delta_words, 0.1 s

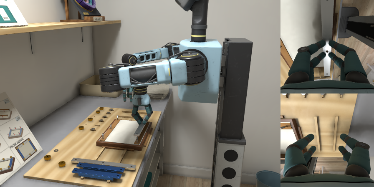R -61 463 1463, 0 100 0, 21 0 98, 64, tips 19 -40 131, 19 40 131, -19 40 131, -19 -40 131. L 13 490 1185, 7 100 -5, 97 -8 -22, 6, tips 19 11 131, 19 -11 131, -19 -11 132, -19 11 131. Base. Camera 1403, 0 29 96, 100 0 0

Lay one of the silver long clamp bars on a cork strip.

R right 0 open 1t500501500i500500500m500501500r500499500 L down 8 tipaway 0 close 6t500483491i500526485m500526485r500475485 B500500500
